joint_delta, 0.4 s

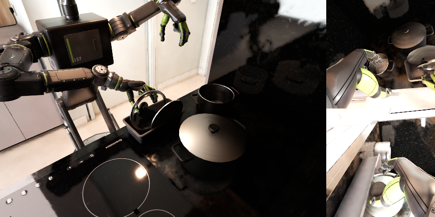R joints 93 27 -104 117 -156 40 -158, 484 68 994, 73 11 -67, -2 99 14, 71, tips 15 4 124, 24 90 125, 7 90 125, -10 40 66, -21 39 59. L joints 135 50 -98 107 91 -93 74, 460 222 1230, 2 -8 -100, -95 -31 0, 70, tips 15 -5 125, 23 -90 125, 6 -90 125, -10 -40 66, -21 -40 59. Torso joints 417. Camera 1019 -324 1500, -58 53 -62, 66 75 3

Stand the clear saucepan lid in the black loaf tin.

R521508508539517528507499t500500500i500501500m500500500r500500500l500500500 L500500500500500500500500t500500500i500500500m500500500r500500500l500500500
